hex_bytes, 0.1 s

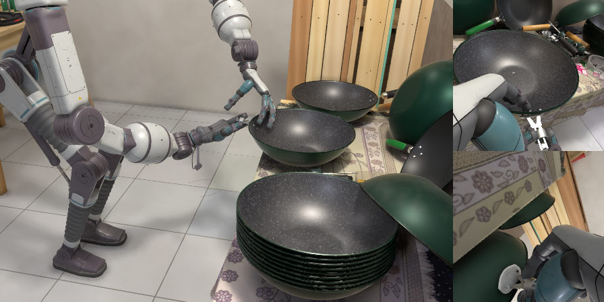R 66 714 1601, 69 -55 -47, 57 0 82, 17, tips 22 39 153, 30 75 154, 6 77 154. L 82 689 1625, -42 75 -50, -89 -24 39, 119, tips 20 14 152, 32 -117 156, 5 -151 151. Base. Camera 1347, 1 46 89, 100 -2 0

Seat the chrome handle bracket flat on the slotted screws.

800800800800800800FB28008008008008008008008008007F87F78008008008000008008008007ED7D97F0800800800800800800
